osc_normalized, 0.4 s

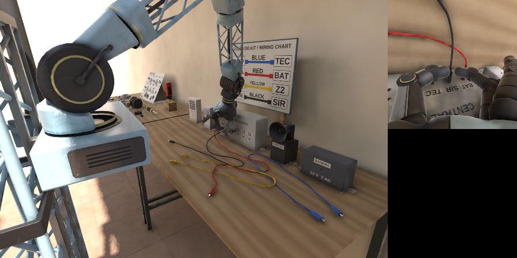R 667 355 51, 2 34 -94, -16 93 33, 9, tips 0 -18 158, 30 116 164, 0 15 159, -30 118 162. Camera 78 -540 451, 41 85 -34, 89 -45 -5

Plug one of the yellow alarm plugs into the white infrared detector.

[-0.024, -0.012, 0.019, 0.000, 0.000, -0.001, 0.73, 0.000, -0.001, -0.001, 0.000, 0.029, -0.024, 0.000, -0.008, 0.004, 0.000, 0.000, 0.000]
